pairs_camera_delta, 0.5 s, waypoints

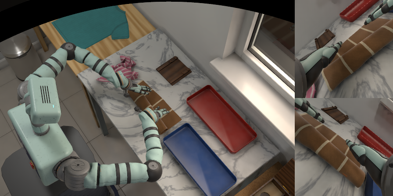R 34 114 1861, -22 43 88, 80 -44 41, 25, tips 47 87 62, 22 121 81, 3 129 85. L -56 0 1933, 2 72 70, -84 39 -38, 25, tips 47 -87 63, 23 -120 81, 3 -129 85. Base. Camera 1694, -4 -51 -86

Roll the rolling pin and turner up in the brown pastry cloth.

R: position x=-56 y=+44 z=-2 rotation rx=-0.5 ry=-0.1 rz=+0.2 grip=-1 thumb thumb_x=+0 thumb_y=+0 thumb_z=+0 index index_x=+0 index_y=-1 index_z=+1 middle middle_x=+0 middle_y=-1 middle_z=+1 | L: position x=-57 y=+45 z=-1 rotation rx=-0.6 ry=-0.5 rz=+0.3 grip=+1 thumb thumb_x=+0 thumb_y=+0 thumb_z=+0 index index_x=+0 index_y=+0 index_z=-1 middle middle_x=+0 middle_y=+0 middle_z=+1 | base forward=+0 left=+0 turn_left=+0.0
